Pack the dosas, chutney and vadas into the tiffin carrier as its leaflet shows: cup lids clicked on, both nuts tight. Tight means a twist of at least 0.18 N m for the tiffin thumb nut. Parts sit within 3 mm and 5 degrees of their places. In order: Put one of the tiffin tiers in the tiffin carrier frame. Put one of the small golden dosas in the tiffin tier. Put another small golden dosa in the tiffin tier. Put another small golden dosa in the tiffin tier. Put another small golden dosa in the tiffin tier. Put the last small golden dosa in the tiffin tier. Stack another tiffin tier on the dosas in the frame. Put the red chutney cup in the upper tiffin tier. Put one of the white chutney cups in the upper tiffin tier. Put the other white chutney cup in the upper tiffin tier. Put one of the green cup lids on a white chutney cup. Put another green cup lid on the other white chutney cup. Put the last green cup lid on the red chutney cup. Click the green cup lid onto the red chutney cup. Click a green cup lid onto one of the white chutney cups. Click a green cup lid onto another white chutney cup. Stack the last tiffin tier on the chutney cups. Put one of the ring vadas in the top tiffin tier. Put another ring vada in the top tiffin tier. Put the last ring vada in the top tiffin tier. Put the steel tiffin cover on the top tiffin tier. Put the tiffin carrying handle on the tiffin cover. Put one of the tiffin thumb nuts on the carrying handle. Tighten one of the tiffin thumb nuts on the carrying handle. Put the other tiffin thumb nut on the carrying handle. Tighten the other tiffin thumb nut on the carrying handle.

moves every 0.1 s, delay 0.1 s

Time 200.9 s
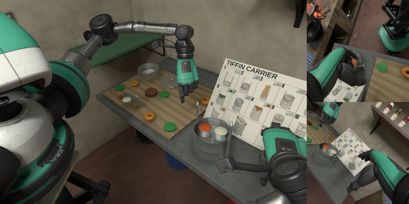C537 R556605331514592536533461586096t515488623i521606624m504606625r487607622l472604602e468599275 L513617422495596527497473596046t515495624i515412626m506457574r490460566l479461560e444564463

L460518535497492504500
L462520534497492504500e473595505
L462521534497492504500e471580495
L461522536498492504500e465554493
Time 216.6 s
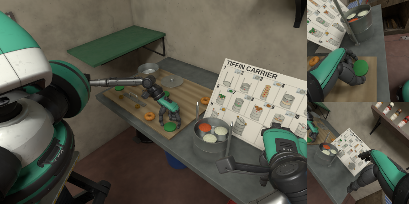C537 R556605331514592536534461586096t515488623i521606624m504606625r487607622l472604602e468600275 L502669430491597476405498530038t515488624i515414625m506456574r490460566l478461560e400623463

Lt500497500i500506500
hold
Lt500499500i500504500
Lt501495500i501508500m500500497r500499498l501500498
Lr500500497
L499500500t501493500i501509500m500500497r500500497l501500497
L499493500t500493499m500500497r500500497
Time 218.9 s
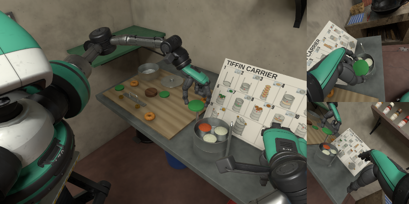C537 R556605331514592536534461586096t515488623i521606624m504606625r487607622l472604602e468600275 L528617400489597477405497530035t515486624i515418625m506455564r490458557l478459552e438577468

L528522468e534479476
L517535482e523493484
L507543494e513507494
L500537501
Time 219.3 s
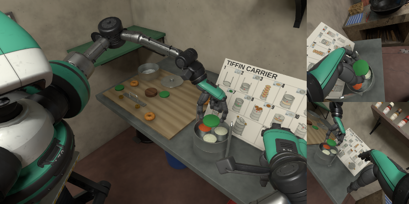C537 R556606331514592536534461586096t515488623i521606624m504606625r487607622l472604602e468600275 L538627389489597477405497530035t515486624i515418625m506455564r490458557l478459552e452566459

L498525501
L499512501
L500505500
hold
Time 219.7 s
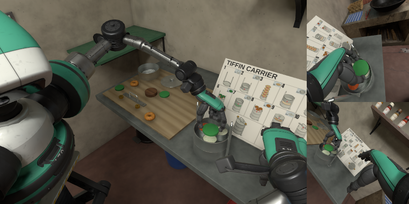C537 R556605331514592536534461586096t515488623i521606624m504606625r487607622l472604602e468600275 L538636390490597476405498530035t515486624i515418625m506455564r490458557l478459552e454569459

hold
L500504501
L500510502
L500517501
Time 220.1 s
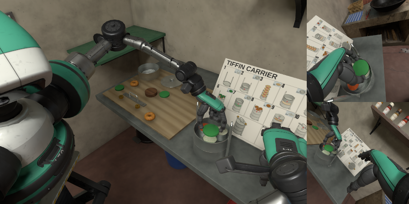C537 R556605331514592536534461586096t515488623i521606624m504606625r487607622l472604602e468600275 L538638390490597476405498530035t515486624i515418625m506455564r490458557l478459552e454569459

L500520501
L500518500
L499513500
L499506500
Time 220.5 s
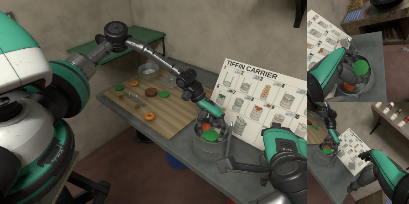C537 R556606331514592536534461586096t515488623i521606624m504606625r487607622l472604602e468600275 L538645390490597476405498530035t515486624i515418625m506455564r490458557l478459552e456571458

L499502500
hold
hold
L500502500
L500503499
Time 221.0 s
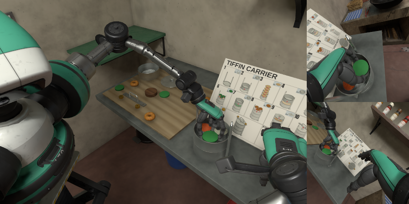C537 R556605331514592536534461586096t515488623i521606624m504606625r487607622l472604602e468600275 L538646390490597476405498530035t515486624i515418625m506455564r490458557l478459552e456571458

L499505500
L499504500
L499503500
Lt501494500i500505500r500499500
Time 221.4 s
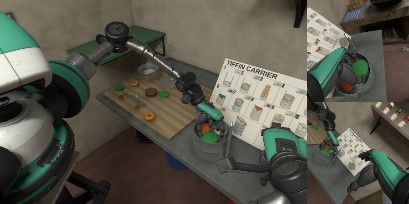C537 R556605331514592536534461586096t515488623i521606624m504606625r487607622l472604602e468600275 L538648390490597476405498530035t515486624i515418625m506455564r490458557l478459552e457571457

Lt500498500i500502500r500499500
Lt500501500i500499500r500501500
Lt500501500i500499500r500501500
Lt500502500i500498500
Lt500502500i500498500
Lt500503500i500497500
Lt500504500i500499500m500501503r500500502l500501502
Lt500503500m500500506r500501504l501502503
Lm500500506l501502505
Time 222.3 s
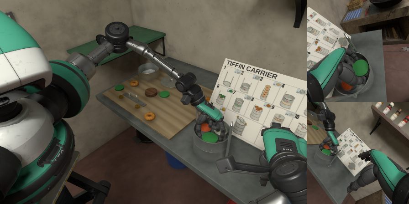C537 R556605331514592536534461586096t515488623i521606624m504606625r487607622l472604602e468600275 L538648390490597476405498530041t515490624i515414625m506456565r490459558l478459552e457571457

Lm500500506
Lm500501504r500500502l500500503
Lm500501503r500500502l500500502
Lr500500502l500500502
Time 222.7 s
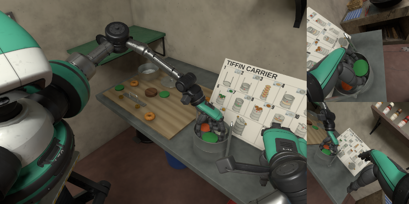C537 R556605331514592536534461586096t515488623i521606624m504606625r487607622l472604602e468600275 L538648390490597476405498530042t515492624i515414625m506456573r490460562l479461557e457571457

Lm500500501r500500502
L500498500r500500502
L500491500r500500502
L500481500
L500467500
